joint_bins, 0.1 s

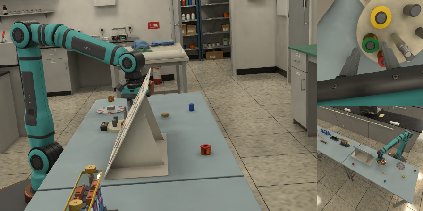R joints 33 -5 114 0 71 -88, 503 -285 58, 0 0 -100, -82 57 0, 44. Base. Camera 420 -1960 488, 10 97 -23, 99 -12 -8

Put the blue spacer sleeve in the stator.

121 130 124 128 129 132 102 128 128 128
